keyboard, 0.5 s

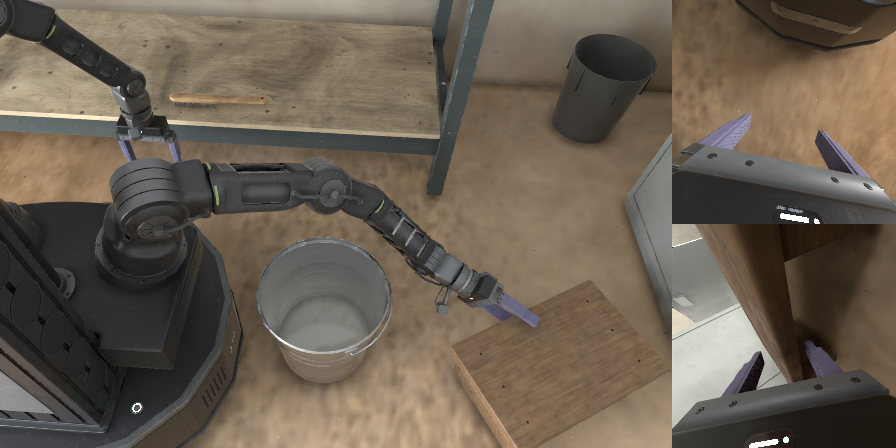R 442 1076 545, 84 35 -42, -19 90 38, 70. L -457 1006 961, 0 100 0, -100 0 6, 110. Camera 1219, 1 80 60, 100 -2 0

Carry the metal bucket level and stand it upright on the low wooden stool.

R> r1 x61
